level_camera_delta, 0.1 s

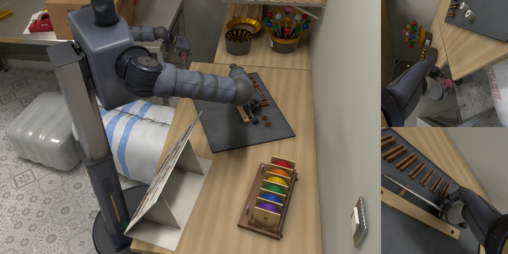R 218 1141 1298, -17 98 -4, 96 18 23, 5, tips 15 37 125, 23 57 126, 6 57 125, -10 41 57, -21 40 52. L -84 1087 1668, -4 88 47, -100 0 -8, 11, tips 16 -28 124, 16 -64 125, 6 -45 63, -10 -43 56, -22 -42 51. Base. Camera 1170, -3 69 72, 100 4 0

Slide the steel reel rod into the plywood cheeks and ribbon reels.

R500496500500500500495t501513496i500494498m500494498r499501499l500501499 L500500500500500500489t501487496i502514496m500500500r500501500l501501501 B500500500
